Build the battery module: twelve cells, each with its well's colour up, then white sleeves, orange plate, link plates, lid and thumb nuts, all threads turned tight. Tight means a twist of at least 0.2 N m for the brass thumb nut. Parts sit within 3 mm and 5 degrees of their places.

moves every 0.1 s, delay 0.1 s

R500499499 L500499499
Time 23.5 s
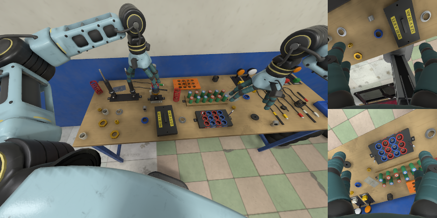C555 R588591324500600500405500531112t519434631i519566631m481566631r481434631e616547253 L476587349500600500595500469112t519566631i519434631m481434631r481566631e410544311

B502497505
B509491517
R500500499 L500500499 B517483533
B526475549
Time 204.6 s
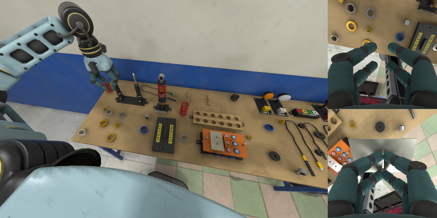C555 R647584278499600500571500429000t519495630i519508631m481505629r481495630e626553208 L442584339500600500600500505016t518516631i519484631m481484631r481516631e388550290

B498495489
hold
hold
hold
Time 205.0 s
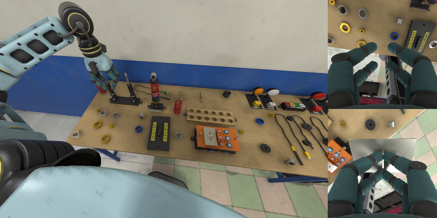C555 R647584278499600499571500429000t519495630i519508631m481505629r481495630e626553209 L442584339500600500600500505016t518516631i519484631m481484631r481516631e386550290

hold
hold
hold
hold
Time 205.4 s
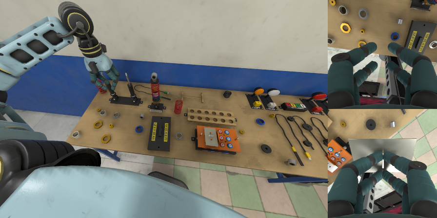C555 R648583278499600499571500429000t519495630i519508631m481505629r481495630e626553209 L442584339500600500600500505016t518516631i519484631m481484631r481516631e387550289

hold
R487499504500488500500i501475485
R475499509500475500500i501475485
R461501516500460500500i501475484
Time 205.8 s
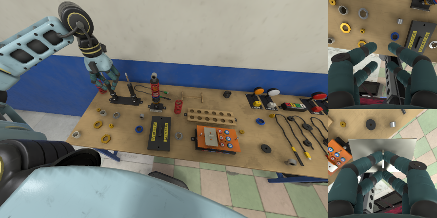C555 R646583278499600499574500433000t519495630i519508631m481505629r481495630e626553209 L442584339500600500600500505016t518516631i519484631m481484631r481516631e387550289

R451504520500451500500i501475484
R445509523501445500500i502475484
R442515524501442500500i502475485
R441524524500440501500i502475485
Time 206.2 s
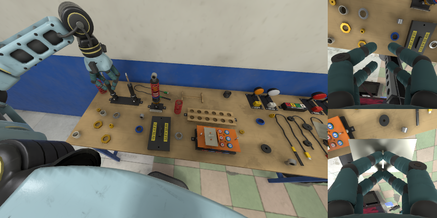C555 R632585284500600499597499477000t519495630i519507631m481505629r481495630e626554213 L442584339500600500600500505016t518516631i519484631m481484631r481516631e387550289

R442532523500440501500i502475485
R444540522500442501500i502475485
R446547522500445501500t499515492i502475485
R448551521501447501500i502475484
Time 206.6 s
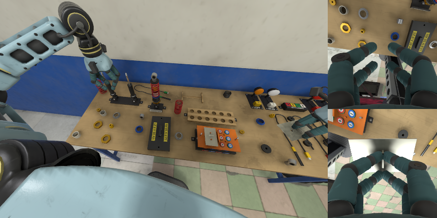C555 R615595292501600499593500538000t519495630i519507631m481505629r481495630e627558219 L442584339500600500600500505016t518516631i519484631m481484631r481516631e387550289

R450554520501449501500i502475484e497515526
R451556519501451501500i502475484
R452557519501452501500i502475485
R454559518501453501500i502475485
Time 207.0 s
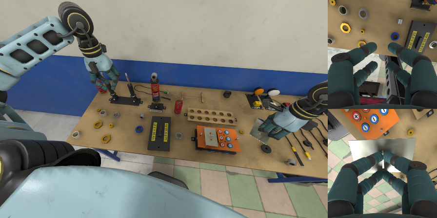C555 R600612298501600499560500580000t518495630i519507631m481505629r481495630e625563227 L442584338500600500600500505016t518516631i519484631m481484631r481516631e387550289

R457559517501456500500i502475484
R466559513501465500500i502475484
R476555509501475500500i502475484
R486546505i502475484
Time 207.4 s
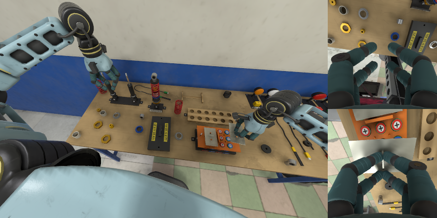C555 R588630303501600500521500598000t518495630i519507631m481505629r481495630e622570236 L442584338500600500600500505016t518516631i519484631m481484631r481516631e387550289

R493535501501492500500i502475484
R497522500i502475484
R499511499500499500500i502475484
R500504499i502475484
